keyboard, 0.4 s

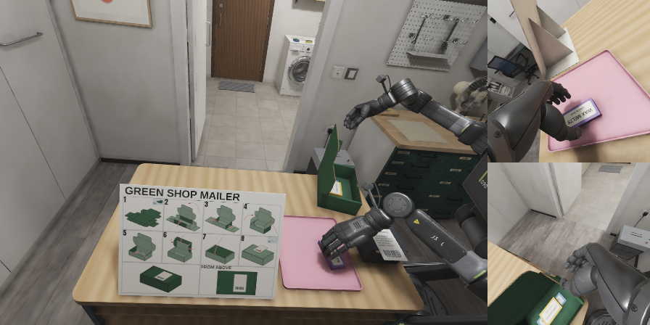R 500 452 912, -54 75 -38, -20 33 92, 22, tips 15 29 125, 21 65 125, 4 65 125, -13 66 122, -28 68 110. L 361 641 448, -1 100 3, 98 0 19, 66, tips 15 -6 124, 21 -87 125, 4 -87 125, -12 -88 122, -28 -90 109. Base. Camera 1564, 6 61 79, 99 -10 0

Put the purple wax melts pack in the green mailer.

R> x1 L> a1 f22 w1
